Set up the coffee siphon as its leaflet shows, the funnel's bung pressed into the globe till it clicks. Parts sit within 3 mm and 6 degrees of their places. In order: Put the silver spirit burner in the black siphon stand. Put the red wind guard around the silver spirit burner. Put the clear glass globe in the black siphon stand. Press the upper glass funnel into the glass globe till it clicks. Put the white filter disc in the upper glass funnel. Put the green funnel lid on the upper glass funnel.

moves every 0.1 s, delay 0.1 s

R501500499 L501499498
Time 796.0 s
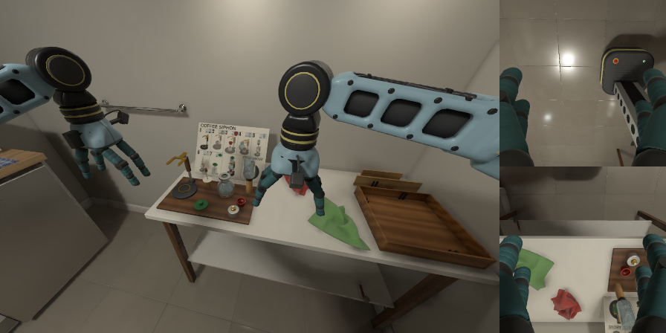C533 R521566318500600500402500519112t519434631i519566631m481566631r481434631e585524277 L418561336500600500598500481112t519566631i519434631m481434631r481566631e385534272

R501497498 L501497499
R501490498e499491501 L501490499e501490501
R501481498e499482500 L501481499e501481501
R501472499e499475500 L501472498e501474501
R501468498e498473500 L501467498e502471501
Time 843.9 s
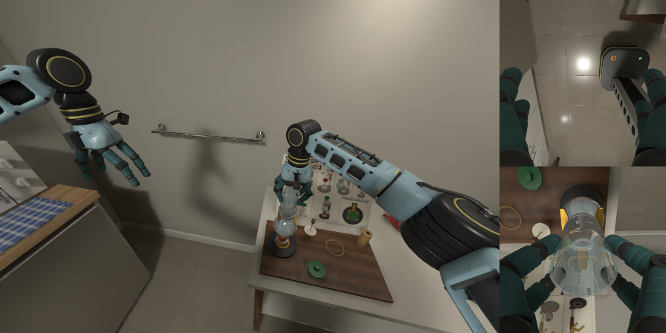C533 R534598353498600500402498520039t520473630i519528630m481527630r481474630e576556289 L418562335500600500598500481112t519566631i519434631m481434631r481566631e385534271

hold
hold
hold
hold
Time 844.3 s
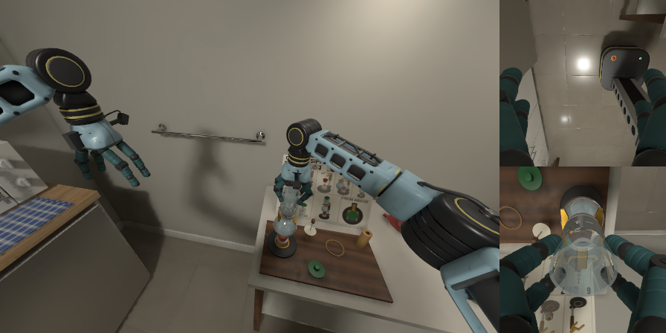C533 R534598354498600501402498520039t520473630i519528630m481527630r481474630e576556290 L418562335500600500598500481112t519566631i519434631m481434631r481566631e385534272

hold
R502498498
hold
hold
hold
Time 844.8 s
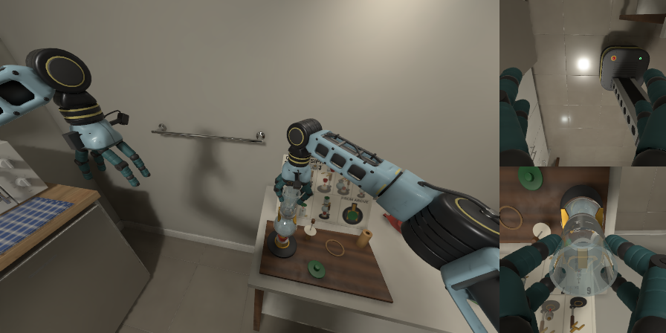C533 R534598354498600501402498520039t520473630i519528630m481527630r481474630e577555289 L418562335500600500598500481112t519566631i519434631m481434631r481566631e385534271

R501500498
R501502498
R501503498
R501503499t499519494i500469489m500471489r500529489
R500502499t500507499i500489498m500489498r500510498
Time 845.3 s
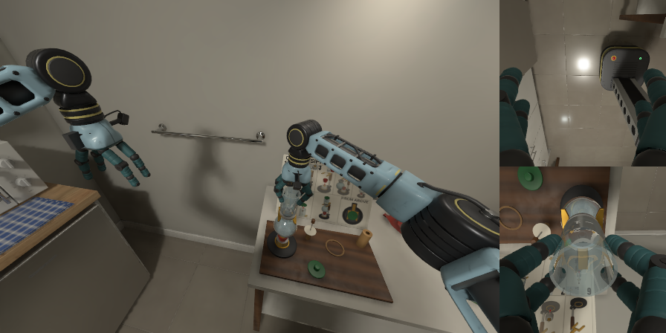C533 R534599354498600501402498520039t520473630i519528630m481527630r481474630e577556289 L418562335500600500598500481112t519566631i519434631m481434631r481566631e385534272

R500501498t500499500i500501500m500501500r500499500
Rt500497500i500503500m500503500r500497500
Rt500495500i500504500m500504500r500495500
Rt499489500i500510500m500511500r500488500
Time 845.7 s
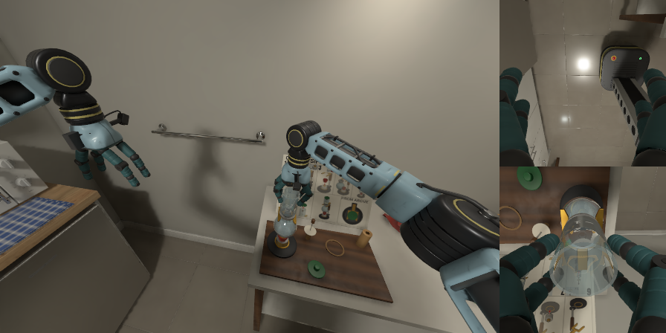C533 R534599354498600501402498520045t520470630i519531631m481530631r481471630e577556290 L418562335500600500598500481112t519566631i519434631m481434631r481566631e385534272

Rt499489501i500510500m500512500r500488500
Rt499494501i500506500m500508500r500492500
Rm500503500r500497500
hold
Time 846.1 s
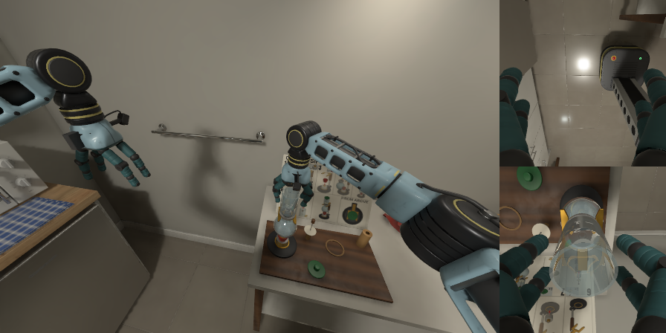C533 R534599354498600501402498520064t519460631i519540631m481540631r481460631e577556290 L418562335500600500598500481112t519566631i519434631m481434631r481566631e385534272

hold
R501492499
R501483499
R502466499
R504453499501500502500t500506500i500494500m500494500r500506500
R514447501503500503500t500512500i500488500m500488500r500513500
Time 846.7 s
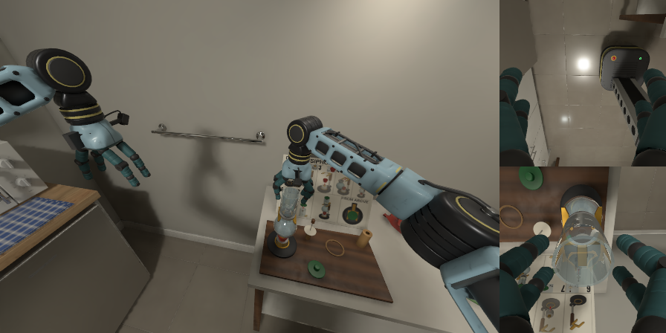C533 R534594354498600501402498520064t519460631i519540631m481540631r481460631e576554290 L418562335500600500598500481112t519566631i519434631m481434631r481566631e385534272

R526451503505500505500t500512500i500488500m500488500
R542469507506500505500t500511500i500488500m500488500r500512500
R552491509507500504500t500505500i500495500m500495500r500505500e532499488
R553516510508500503500t500504500i500495500m500495500r500504500e538510486
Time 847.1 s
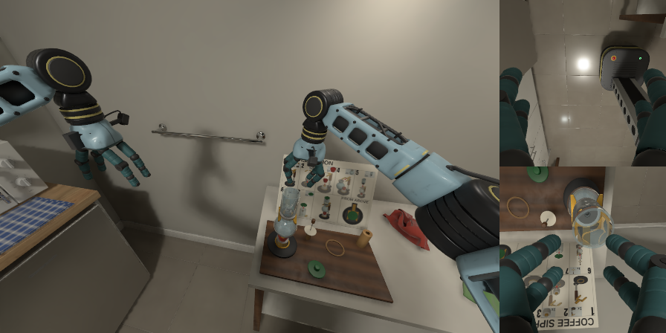C533 R541579356494600505402493520039t519473631i519528631m481529631r481472631e580548288 L418562335500600500598500481112t519566631i519434631m481434631r481566631e386534272

R548535509509500501500t500504499i500495499m500495499r500505499
R538549506510501499500t500511497i500484496m500484496r500516496
R529556504511501498500t500504499i500495499m500495499r500505499
R520561502511501496500t500497501i500502501m500502501r500498501
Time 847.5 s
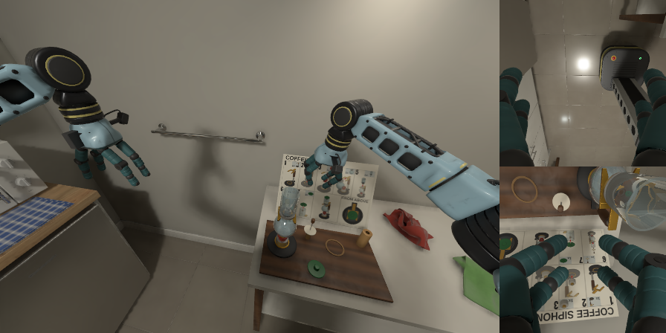C533 R557587360491599515402489519025t519480630i519521630m481521630r481479630e592552283 L418561335500600500598500481112t519566631i519434631m481434631r481566631e385534272

R514564500510501494500i500507502
R509564499510501493500r500495502
R505563499509501492500
R503555498507501492500e503520495
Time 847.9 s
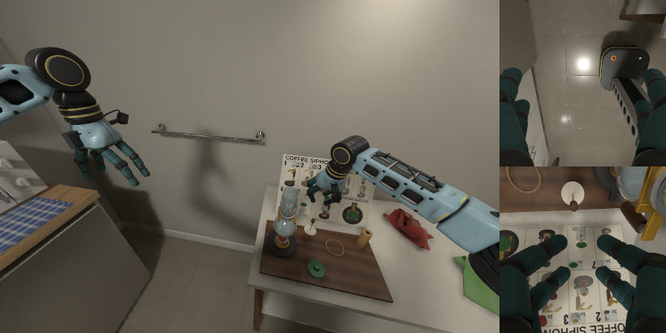C533 R562608361498596527402492519028t519478631i519522631m481522631r481478631e600563279 L418561335500600500598500481112t519566631i519434631m481434631r481566631e385534272

R501545498505501492500e499514498
R501528498
R500514498
hold
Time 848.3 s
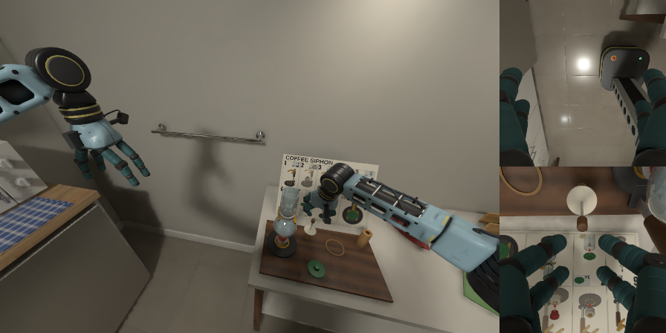C533 R563624361506594533402500520030t519477631i519523631m481523631r481477631e600569277 L418561335500600500598500481112t519566631i519434631m481434631r481566631e385534272

hold
hold
R502506501
R503513504
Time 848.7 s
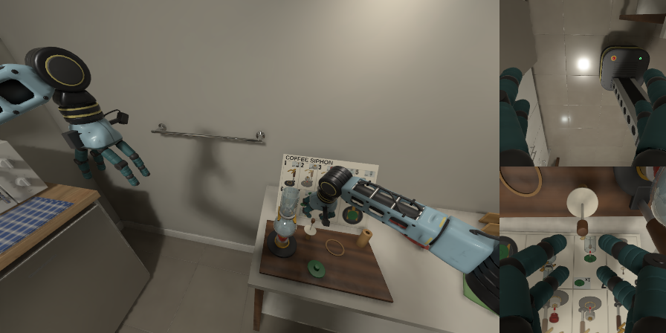C533 R563625361507594533402500520030t519477631i519523631m481523631r481477631e600569278 L418561336500600500598500481112t519566631i519434631m481434631r481566631e385534272

R503518506
R502518506
R501515505
R501511503t500506500i500494500m500494500r500506500
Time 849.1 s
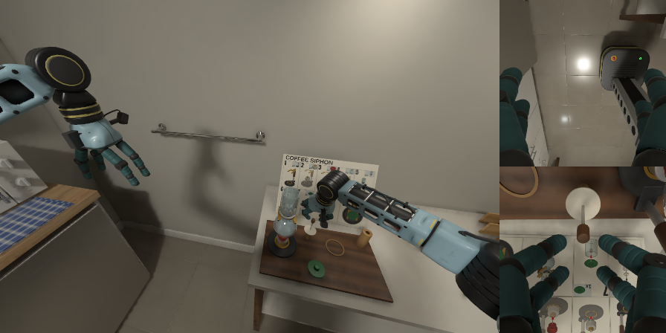C533 R564631363507594533402500520030t519477631i519523631m481523631r481477631e598571278 L418561336500600500598500481112t519566631i519434631m481434631r481566631e385534272

R501506501t500512500i500488500m500488500r500512500
R501503500t500509500i500491500m500491500r500509500
Rt500509497i500487496m500487496r500514495
Rt500501500i500499500m500496500r500504500
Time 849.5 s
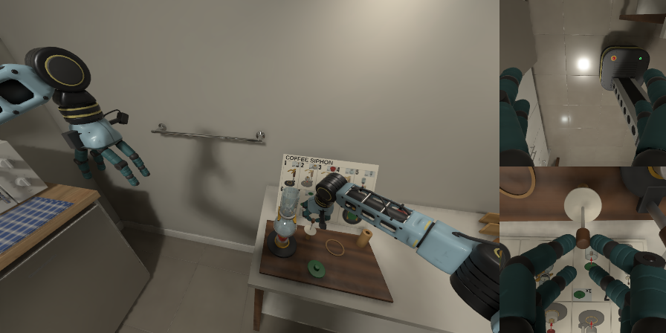C533 R564633364507594533402500520012t519487631i519514631m481513631r481486631e597573279 L418561335500600500598500481112t519566631i519434631m481434631r481566631e385534272

Rt500511495i500484493m500485493r500515493
Rt500522489i500469482m500474484r500526484
Rt500528483i500460471m500466474r500534473
Rt500525485i500463474m500471478r500530478
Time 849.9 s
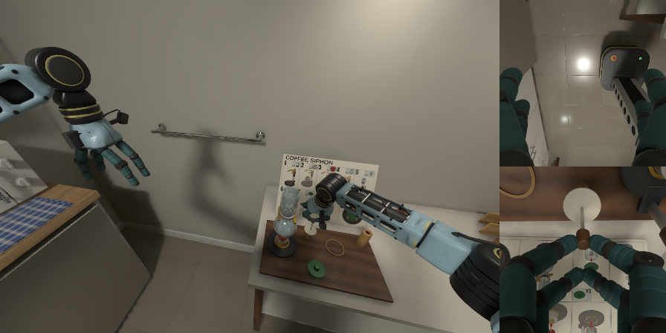C533 R564633364507594533402500520008t519489630i519513631m481505628r481495628e597573279 L418561336500600500598500481112t519566631i519434631m481434631r481566631e385534272

R501496499t500519490i500469481m500478485r500523485
R501491498t499513494i500477488m500486492r500515492
R501479499t499509496i500482492m500491495r500510495
R500464499r500510495
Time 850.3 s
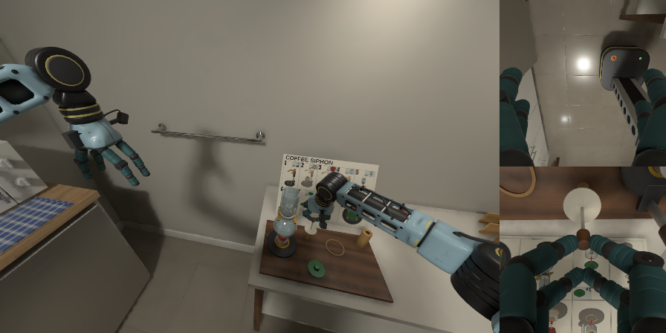C533 R564632364507594533402500520008t519489630i519513631m481505628r481495628e597572279 L418561335500600500598500481112t519566631i519434631m481434631r481566631e385534272

R499450498t500510496
R498440498t500512496i500480491m500488494r500512494
R495434497t500515494i500476488m500484491r500516491e499471504
R492432497t500518492i500473485m500480489r500520488e496469505
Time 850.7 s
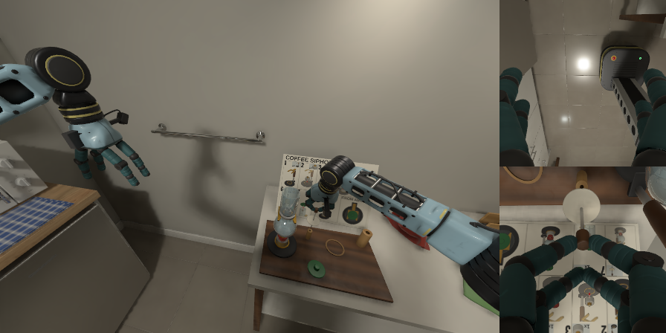C533 R563616364507594533402500520008t518488630i519512631m481506628r481495628e599567279 L418561335500600500598500481112t519566631i519434631m481434631r481566631e385534272

R488432496t500519490i500471482m500478486r500522486e492469506
R485433495t500520489i500469481m500477485r500523485e488471508
R483433494t500521489i500467480m500476484r500525484e485470508
R481433494i500468480r500524484
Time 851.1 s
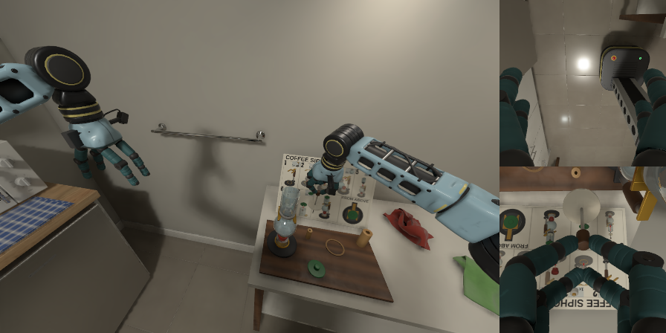C533 R559593363507594534402500520007t518489630i519512631m481505628r481495628e597557281 L418561335500600500598500481112t519566631i519434631m481434631r481566631e385534272

R478434494t500520490
R476435493
R473437492t500517492i500471484m500480488r500520488
R470439491t500518491i500470482m500478486r500521486
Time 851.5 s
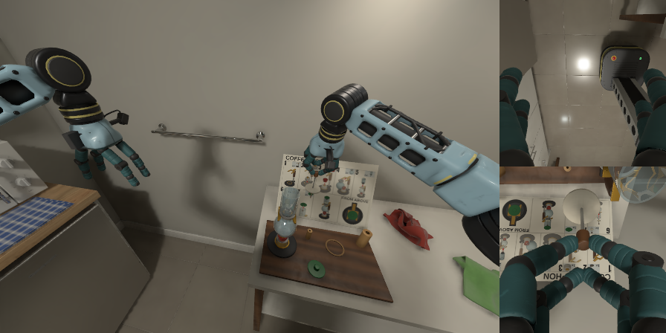C533 R552572361507594533402500520007t518489630i519512631m481505628r481495628e591547283 L418562335500600500598500481112t519566631i519434631m481434631r481566631e385534272

R466449490t500516493i499473485m500481489r500519489
R464465490t500514494i499476487m500484491r500516491
R467491491t500509497i499484493m500492496r500508496
R475520493t500508497i499485494m500493497r500507497e494506504
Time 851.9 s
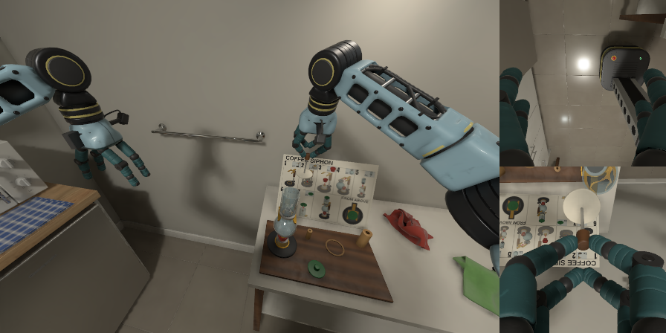C533 R541556359507594533402500520008t518489630i519512631m481506628r481495628e580538285 L418562335500600500598500481112t519566631i519434631m481434631r481566631e385534272

R484540495i499486494m500493497
R492546496i499486494m500493497r500507497
R497538497t500510496i499483492m500491495r500509495
R500522497t500512495i499481491m500488494r500512494
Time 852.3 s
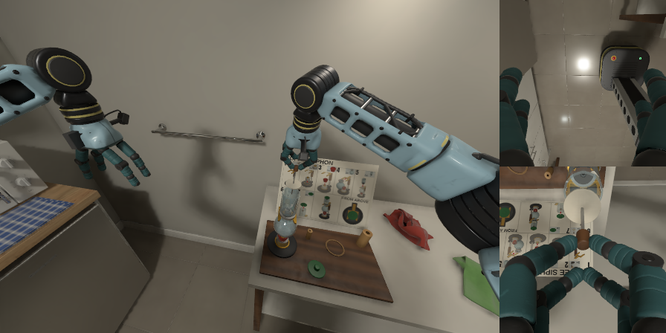C533 R535568358507594533402500520009t518488631i519513631m481506628r481494629e580541286 L418562336500600500598500481112t519566631i519434631m481434631r481566631e385534272

Rt500508497i499487494m500494497r500506497
Ri499487494
R501500498t500507497i499487494
Ri499487494
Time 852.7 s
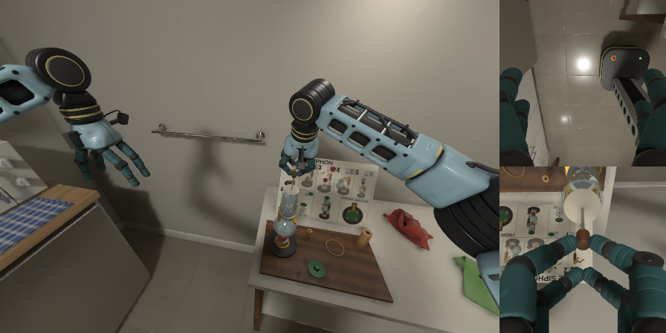C533 R535572357507594533402500520009t518488631i519513631m481506628r481494629e582544287 L418562335500600500598500481112t519566631i519434631m481434631r481566631e385534272

Ri499487494
Rt500508497i499486494
R501500498t500509497i499486494m500493497r500507497
R501502497i499486494
R501504497500500501500i499486494
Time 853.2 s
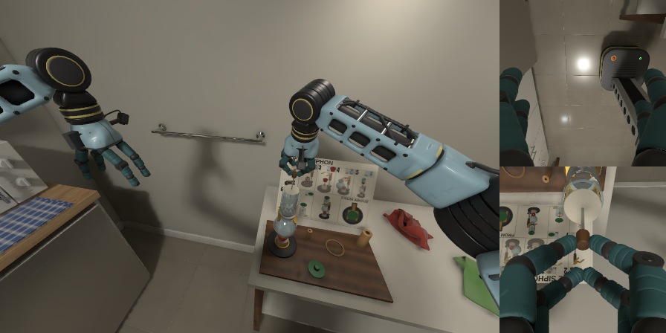C533 R535572357507594533402500520009t518488631i519513631m481506628r481494629e582544287 L418562335500600500598500481112t519566631i519434631m481434631r481566631e385534272

R502506498i498486494
R502507498i498486494
R501509498t500508497i498487494m500494497r500506497
R500512498i498487494
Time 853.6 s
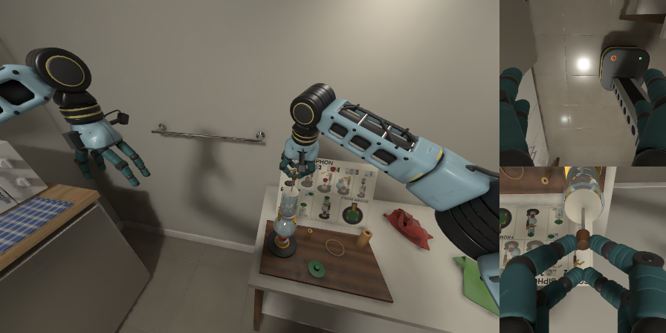C533 R535574357506594533402499520009t518488631i519513631m481506628r481494629e583546287 L418562335500600500598500481112t519566631i519434631m481434631r481566631e385534272

R500517499i498487495
R501522499i498487495
R502525498i498487495
R501526498i498487494
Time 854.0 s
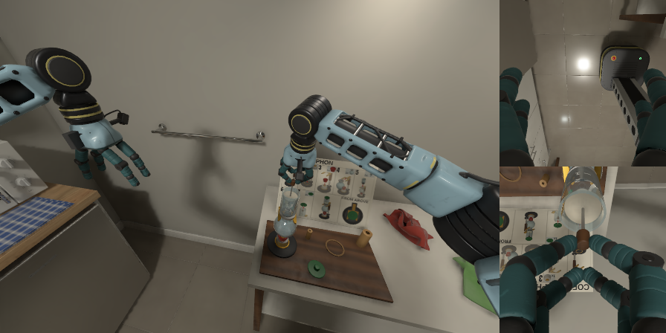C533 R535580357506594533402500520009t518488631i519513631m481506628r481494629e584548287 L418562335500600500598500481112t519566631i519434631m481434631r481566631e385534272

R501525498i498487494r500505497
R501522498t501507497i498487494
R501517498i498487495m500495498
R501512499t500508497i498487495m500494498
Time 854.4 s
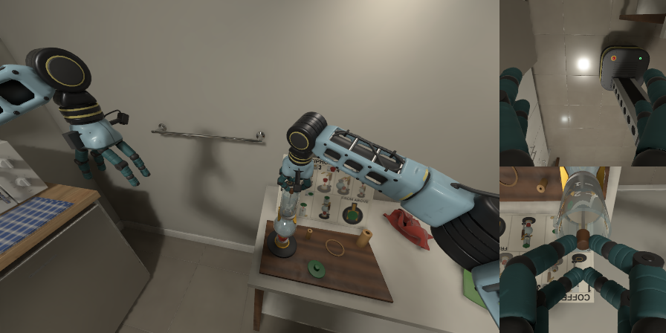C533 R535589357506594533402499520009t519488631i519513631m481506628r481494628e585553287 L418562335500600500598500481112t519566631i519434631m481434631r481566631e385534272

R501507499i498486494m500494497r500507497
Rt500504498i499493497m500497498r500504498
Rt501500500i500500499m500500499r500499500
Rt500498500i500502500m500502500r500498500
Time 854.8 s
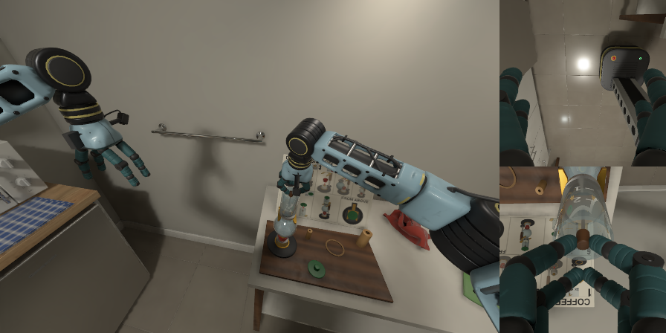C533 R535591357506594533402499520010t519488631i519513631m481507628r481494628e586554287 L418562335500600500598500481112t519566631i519434631m481434631r481566631e385534272

Rt500496500i500504500m500504500r500496500
hold
Ri500501500m500504501r500496501
Rm500505502r500495502
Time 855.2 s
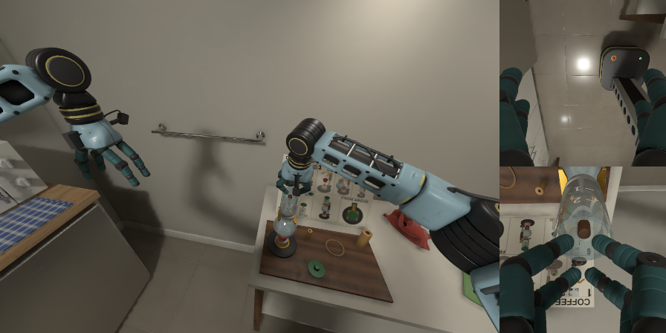C533 R535591357506594533402499520017t519484631i519517631m481510628r481490628e586555287 L418562335500600500598500481112t519566631i519434631m481434631r481566631e385534272

Rt500499500
Rr500497501
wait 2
R501490498t499499501e497491501
R502482497
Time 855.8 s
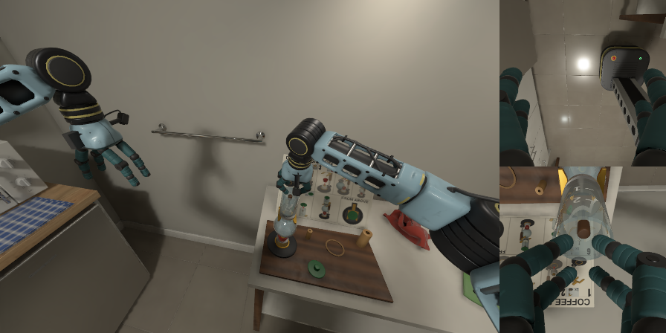C533 R535591357506594533402499520017t519484631i519516631m481514630r481486630e586555287 L418562335500600500598500481112t519566631i519434631m481434631r481566631e385534272

R505474494500500500500i500501500m500501500r500499500
R510475488m500502500r500498500
R521485476m500502501r500498501
R531500465t500495500i500506501m500507501r500493501
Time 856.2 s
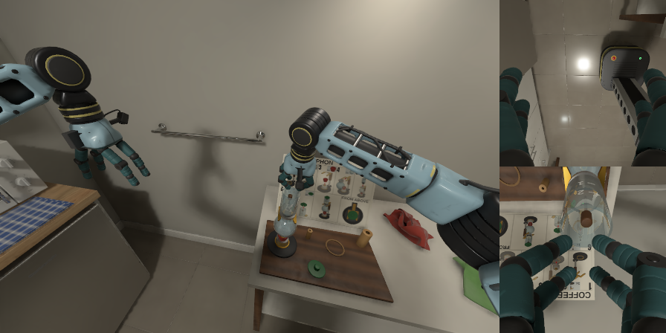C533 R536584356506594533402499520018t518483632i519517631m481515630r481485630e587550286 L418561335500600500598500481112t519566631i519434631m481434631r481566631e385534272

R539517459t500491500i500509501m500510501r500490501
R540529457i500508500r500491500
R537538460
R532545463
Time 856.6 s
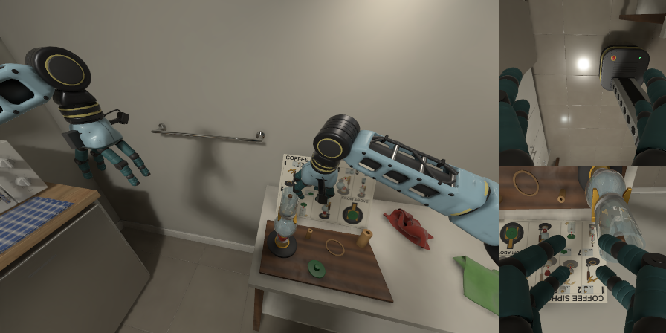C533 R547587344506594534402499520033t518475632i519524632m481523631r481477631e601554278 L418561335500600500598500481112t519566631i519434631m481434631r481566631e385534272

R527553469
R523558474499500499500e524522472
R518561479e518519477
R514563483
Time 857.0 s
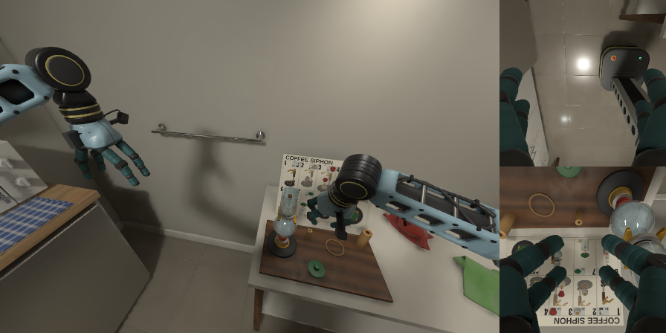C533 R556604334506594534402499520036t518474632i519526631m481525631r481474631e612562268 L418561336500600500598500481112t519566631i519434631m481434631r481566631e385534272

R511564486
R508564489
R506565492
R505564494
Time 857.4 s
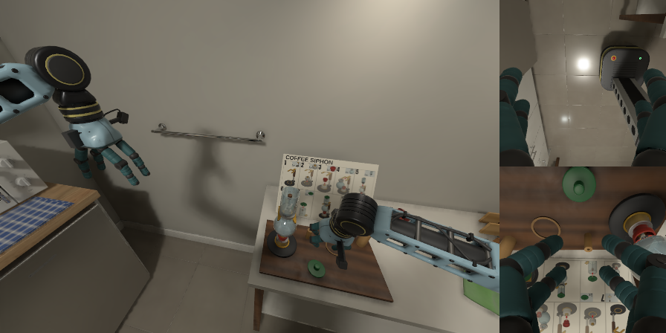C533 R560625330507594533402500520036t518474632i519526631m481525631r481474631e615568262 L418561336500600500598500481112t519566631i519434631m481434631r481566631e385534272

R503557496
R502547497
R500530497
R500515498
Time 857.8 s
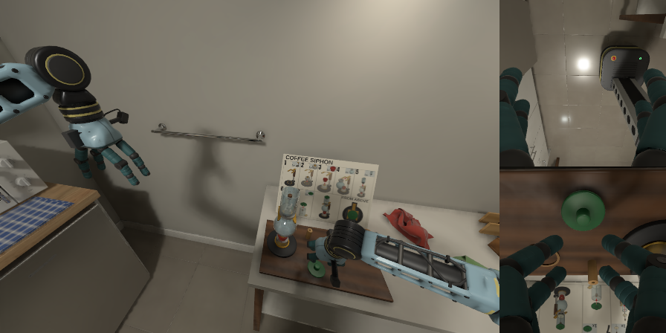C533 R562644328507594533402500520036t518474632i519526631m481525631r481474631e614576261 L418561336500600500598500481112t519566631i519434631m481434631r481566631e385534272

R500505499501500500500
hold
hold
R501499499
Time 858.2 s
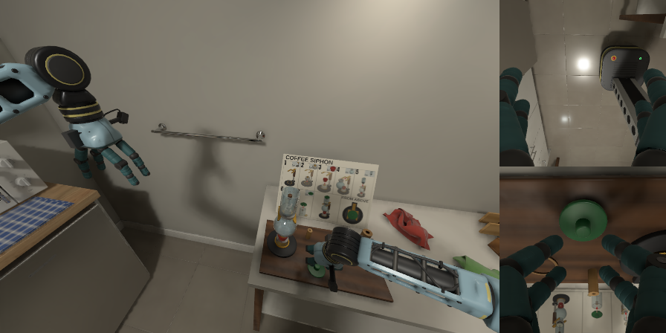C533 R561648328507594533402500520036t518474632i519526631m481525631r481474631e614578261 L418561336500600500598500481112t519566631i519434631m481434631r481566631e385534272

R501503500
R502509503
R502515505
R502518506
R501517505
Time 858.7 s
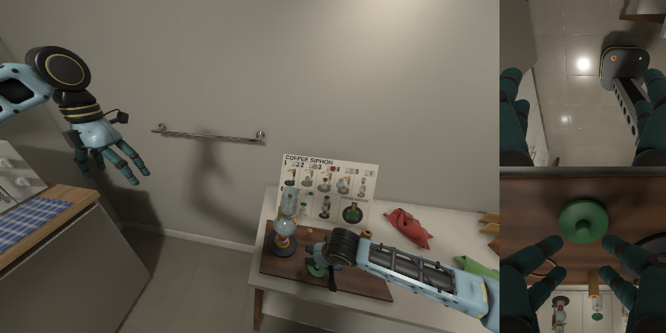C533 R562651329507594533402500520036t518474632i519526631m481525631r481474631e613579261 L418561336500600500598500481112t519566631i519434631m481434631r481566631e385534272

R501513504
R501508502t500513499i500488500m500487499r500512500
R501504501
R500502500t500509500i500489500m500492500r500511500
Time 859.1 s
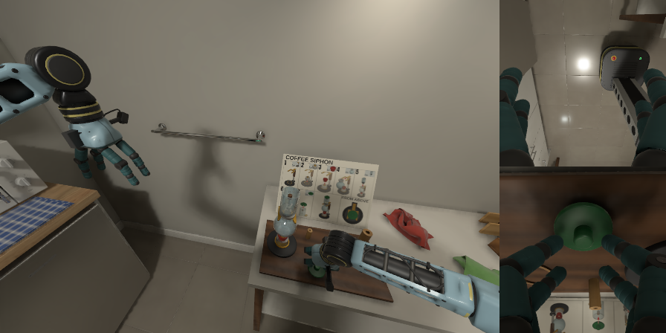C533 R562656331507594533402500520032t518476632i519524631m481523631r481476631e612581262 L418561336500600500598500481112t519566631i519434631m481434631r481566631e385534272

Rt500508497i500488496m500488496r500512496
Rt500519491i500472485m500473485r500527485
Rt500528483i500460472m500462472r500536473
R501500499t500525486i500464476m500473481r500527481
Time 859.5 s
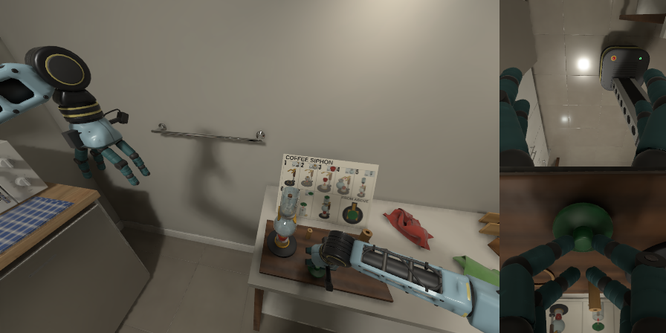C533 R562656331507594533402500520013t518486630i519515631m481506627r481494627e611581263 L418561336500600500598500481112t519566631i519434631m481434631r481566631e385534272

Ri500464477m500474483r500525483
Rt501524488
Ri500463476
hold
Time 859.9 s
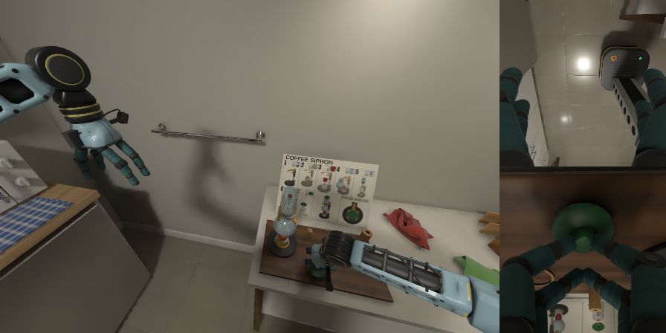C533 R562656331507594533402500520012t518487630i519515631m481505627r481495627e611581262 L418561336500600500598500481112t519566631i519434631m481434631r481566631e385534272

Rt500523488i500465478m500476483r500524484
hold
Rt500522489i500466480m500477485r500523486
Ri500467480m500478485r500522486
hold
Rt500521490m500478486
R500498500i500467481r500522486
R500487500e501492502
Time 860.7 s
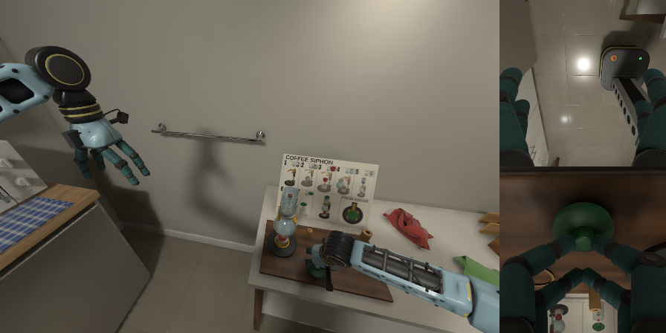C533 R562656331507594533402500520012t519487630i519515631m481504627r481494627e611581262 L418561336500600500598500481112t519566631i519434631m481434631r481566631e385534272

R500472500e504486501
R499455500e506481501
R498443500i501468481m500479486r500521487e507478501
R497435502e505477503
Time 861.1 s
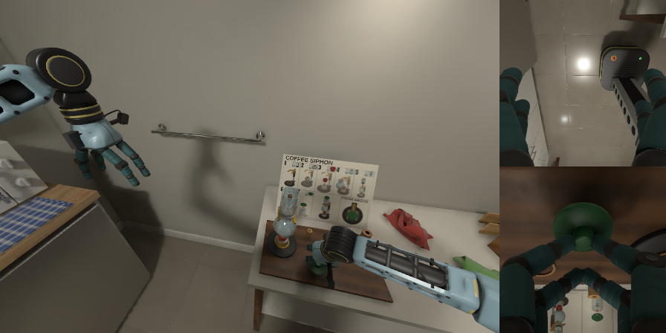C533 R562650331507594534402500520012t519487630i519515631m481504627r481494627e612578262 L418562336500600500598500481112t519566631i519434631m481434631r481566631e385534272

R496433504e502476506
R494432506e499476509
R492432508e496475512
R490433509e492476515
